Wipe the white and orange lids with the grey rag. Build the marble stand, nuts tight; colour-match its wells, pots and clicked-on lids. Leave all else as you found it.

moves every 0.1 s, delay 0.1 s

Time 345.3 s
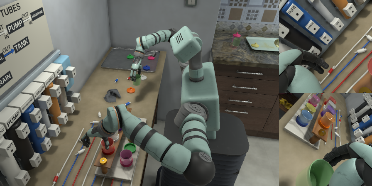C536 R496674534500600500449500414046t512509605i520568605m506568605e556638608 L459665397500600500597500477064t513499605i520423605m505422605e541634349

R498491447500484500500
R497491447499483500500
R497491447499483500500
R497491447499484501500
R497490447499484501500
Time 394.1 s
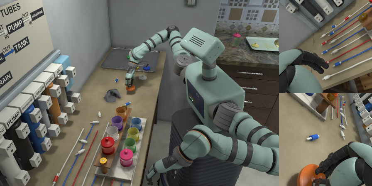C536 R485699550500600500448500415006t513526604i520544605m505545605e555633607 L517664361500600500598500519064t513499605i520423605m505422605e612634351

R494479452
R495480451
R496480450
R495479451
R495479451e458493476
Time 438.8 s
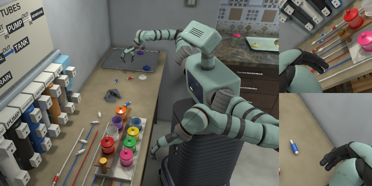C536 R481685609498600499400498492040t513513604i520565605m506566605e575650634 L522664385500600500598500519064t513499605i520423605m505422605e617634376

R510505552501506499500e515493498
R511505551501506499500e512490498
R511506551501506500500e509492498
R511506551501507500500e506492498
R512505551501507500500e502494499
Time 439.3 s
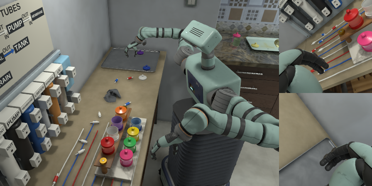C536 R487689638499600499400499503040t513513604i520565605m506566605e583648633 L522664386500600500598500519064t513499605i520423605m505422605e617634376

R513505551501506500500
R514505551501506500500
R515505551501506500500e494511502
R515505550501506500500e490512503
R515506550501507499500e487508502
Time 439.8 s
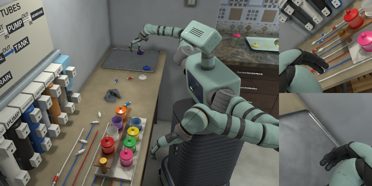C536 R494693666499600499401499515040t513513604i520565605m506566605e583649633 L522664386500600500598500519064t513499605i520423605m505422605e617634376

R515506549501507499500
R515508547501506500500
R514511543501505500500
R510513530501504500500
R505512516
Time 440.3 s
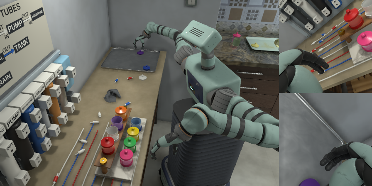C536 R502698693500600499404500526040t513513604i520565605m506566605e572653634 L522664386500600500598500519064t513499605i520423605m505422605e617634376

R502506506
hold
hold
hold
R501499499
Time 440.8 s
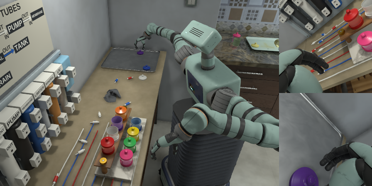C536 R503702698500600500404500528040t513513604i520565605m506566605e568654634 L522664386500600500598500519064t513499605i520423605m505422605e617634376

R501501499t500505500i500495500m500496500
R501504499
R501507499i500495500m500496500
R501509499t500504500i500495500m500496500
R501509499t500504500i500495500m500496500
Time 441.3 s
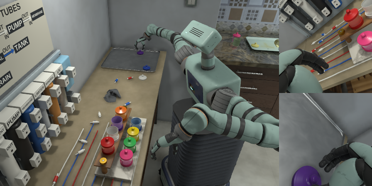C536 R503704697500600500404500528032t513517604i520561605m506562605e568656634 L522664386500600500598500519064t513499605i520423605m505422605e617634376

R501506500i500495500m500496500
R501502500t500504500i500495500m500496500
Rt500504500i500495500m500496500
Rt500504500i500495500m500496500
Rt500504500i500495500m500496500
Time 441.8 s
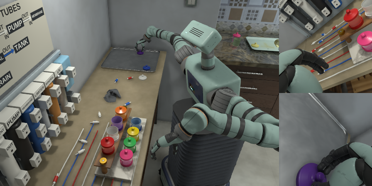C536 R503708697500600500404500528022t513521604i520554605m506557605e568657634 L522664386500600500598500519064t513499605i520423605m505422605e617634376

Rt500504500i500495500m500496500
Rt500504500i500494500m500496500
Rt500504500i500494500m500496500
Rt500499500i500496500m500496501
Ri499499499m500496500
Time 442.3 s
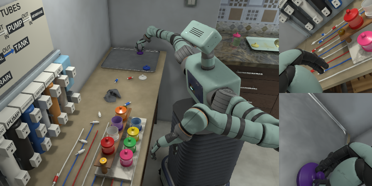C536 R503708697500600500404500528011t513526605i521547606m506551605e568657634 L522664386500600500598500519064t513499605i520423605m505422605e617634376

Rm500495500
Rm500494500
Rm500495500
Rt501508498i499496499m499498498
Rt501515496i499494498m499497497
